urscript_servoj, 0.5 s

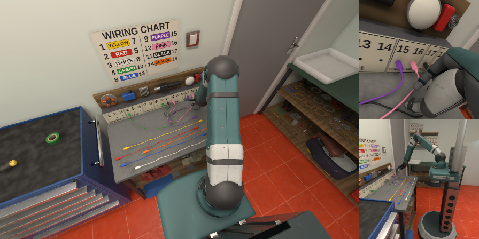R joints 18 48 107 -21 22, 653 -166 82, 26 15 -95, 80 -58 12, 8, tips 15 31 124, 15 64 126, 6 43 73. Torso joints 705. Base. Camera 10 149 828, 57 -19 -80, -32 -95 0
servoj([0.3169, 0.8397, 1.8596, -0.3692, 0.3871])
rq_move(234)
set_thumb([0.015, 0.031, 0.124])
set_index([0.015, 0.064, 0.126])
set_middle([0.006, 0.043, 0.073])
set_torso([0.705])
set_base([0.000, 0.000, 0.0000])

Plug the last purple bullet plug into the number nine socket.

servoj([0.2740, 0.7963, 1.9731, -0.4475, -0.3757])
rq_move(235)
set_thumb([0.014, 0.031, 0.124])
set_middle([0.006, 0.043, 0.074])
set_base([0.000, 0.000, 0.0001])
